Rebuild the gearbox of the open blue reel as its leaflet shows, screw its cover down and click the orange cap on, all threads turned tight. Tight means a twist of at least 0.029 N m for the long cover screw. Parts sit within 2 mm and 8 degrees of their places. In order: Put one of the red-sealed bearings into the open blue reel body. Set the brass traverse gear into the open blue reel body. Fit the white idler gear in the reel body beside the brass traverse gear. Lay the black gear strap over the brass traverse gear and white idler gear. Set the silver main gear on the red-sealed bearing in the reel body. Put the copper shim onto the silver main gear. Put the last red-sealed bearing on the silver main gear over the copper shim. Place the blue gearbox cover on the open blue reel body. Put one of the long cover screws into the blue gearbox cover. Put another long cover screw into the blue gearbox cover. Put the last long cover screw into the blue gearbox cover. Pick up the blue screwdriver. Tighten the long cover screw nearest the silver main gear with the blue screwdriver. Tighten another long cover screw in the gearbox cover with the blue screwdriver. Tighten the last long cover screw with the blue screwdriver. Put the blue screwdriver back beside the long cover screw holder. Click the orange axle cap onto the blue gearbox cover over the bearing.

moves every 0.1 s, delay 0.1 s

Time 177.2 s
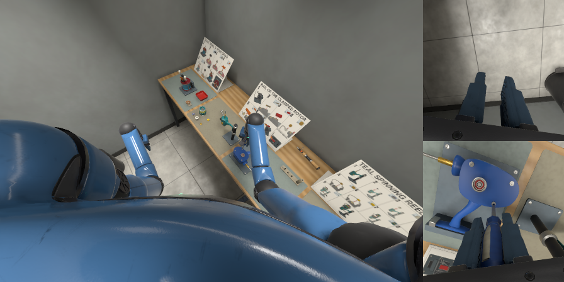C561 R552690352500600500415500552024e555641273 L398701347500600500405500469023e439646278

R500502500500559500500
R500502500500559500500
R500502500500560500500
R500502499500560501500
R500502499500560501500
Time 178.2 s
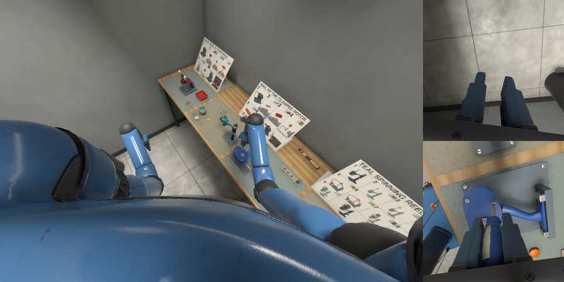C561 R552690353500600500587500549024e555641273 L398701347500600500405500469023e439646279

hold
R500500499
R500498499500497500500
R500497500500476500500
R500498500500453500500
R501499500500444500500
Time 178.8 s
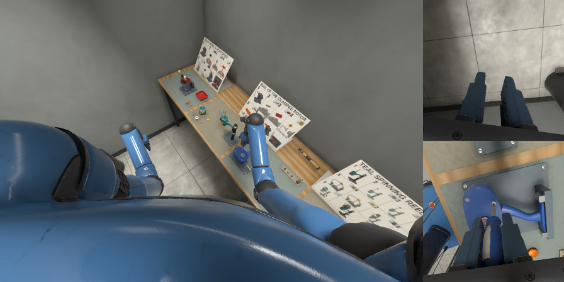C561 R551690352500600500580500561024e555641273 L398701347500600500405500469023e439646278

R501499500500442500500
R500499500500442500500
R500500500500441500500
R500500500500442500500
R500500500500442499500
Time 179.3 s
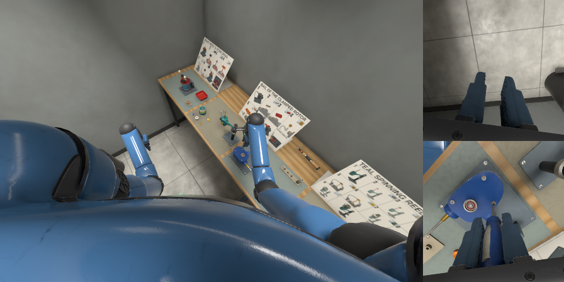C561 R552690352500600500481500598024e555641273 L398701347500600500405500469023e439646278

R500499500500442499500
R500499500500442500500
R500500500500441500500
R500500500500441500500
R500500500500441500500
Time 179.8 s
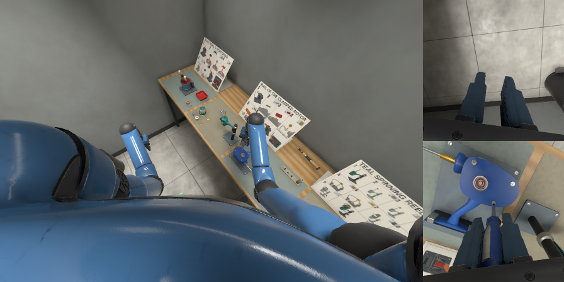C561 R552690353500600500404500526024e555641273 L398701347500600500405500469023e439646278

R500499500500442499500
R499499500500442499500
R499500499500441500500
R500500499500441500500
R500500500500442500500
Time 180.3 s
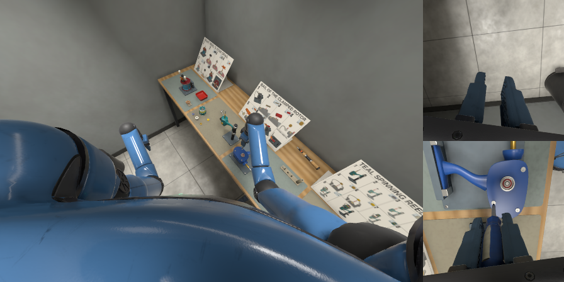C561 R551690352500600500435500424024e555641273 L398701347500600500405500469023e439646278

R500499500500442500500
R500499500500441499500
R500500499500441499500
R500500499500442500500
R500499499500442500500
